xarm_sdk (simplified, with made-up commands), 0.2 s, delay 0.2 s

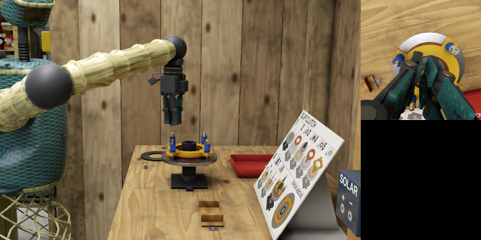R 654 -191 224, 0 0 -100, 36 93 0, 8. Base. Camera 881 -1688 512, -13 97 -19, 99 14 1
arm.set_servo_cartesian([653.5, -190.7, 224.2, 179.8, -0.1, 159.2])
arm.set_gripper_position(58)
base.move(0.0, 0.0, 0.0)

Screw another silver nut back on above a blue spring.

arm.set_servo_cartesian([661.1, -236.7, 201.5, 179.9, 0.0, 184.1])
arm.set_gripper_position(0)
